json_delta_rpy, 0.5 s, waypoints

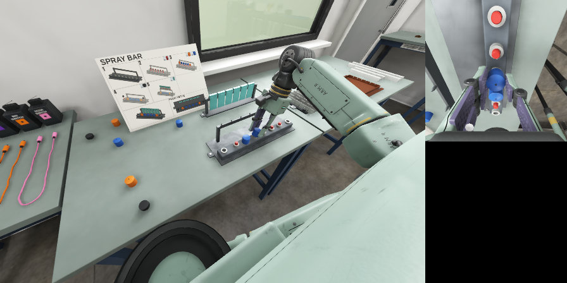R 485 -397 73, 1 26 -97, -100 1 0, 28. Base. Camera 224 -40 454, 58 -34 -74, -50 -87 0

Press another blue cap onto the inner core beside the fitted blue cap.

{"arm": {"position": {"x": -0.1, "y": 7.6, "z": -6.8}, "rotation": {"roll": -7.0, "pitch": 0.1, "yaw": -0.3}, "grip": 0.13}, "base": {"forward": 0.0, "left": 0.3, "turn_left": 0.0}}
